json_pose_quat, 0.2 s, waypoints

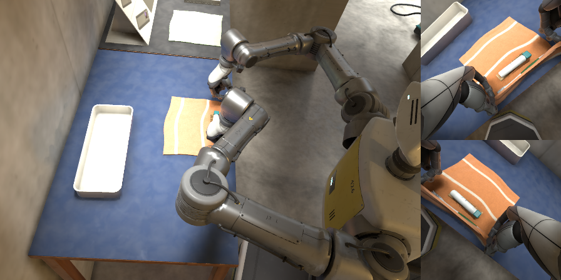R 509 -400 57, -48 -10 -87, 82 30 -49, 0, tips 19 45 123, 19 59 124, 7 48 68, -11 47 60. L 458 -187 59, -48 -11 -87, -87 -9 49, 0, tips 19 -46 123, 22 -57 124, 7 -49 68, -11 -46 60. Base. Camera 441 503 980, 7 -59 -80, -96 -25 10
{"right": {"position": [0.509, -0.400, 0.057], "rotation": [0.170, -0.562, -0.787, 0.187], "gripper": 0.000, "thumb": [0.019, 0.045, 0.123], "index": [0.019, 0.059, 0.124], "middle": [0.007, 0.048, 0.068], "ring": [-0.011, 0.047, 0.060]}, "left": {"position": [0.458, -0.187, 0.059], "rotation": [0.207, 0.725, -0.641, -0.146], "gripper": 0.000, "thumb": [0.019, -0.046, 0.123], "index": [0.022, -0.057, 0.124], "middle": [0.007, -0.049, 0.068], "ring": [-0.011, -0.046, 0.060]}, "base": [0.000, 0.000, 0.000]}

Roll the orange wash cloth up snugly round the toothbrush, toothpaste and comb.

{"right": {"position": [0.537, -0.394, 0.055], "rotation": [0.211, -0.552, -0.771, 0.236], "thumb": [0.020, 0.060, 0.116], "index": [0.022, 0.044, 0.116]}, "left": {"position": [0.485, -0.180, 0.056], "rotation": [0.261, 0.710, -0.629, -0.180], "thumb": [0.020, -0.060, 0.116], "index": [0.022, -0.042, 0.115], "middle": [0.007, -0.048, 0.068], "ring": [-0.011, -0.046, 0.061]}}
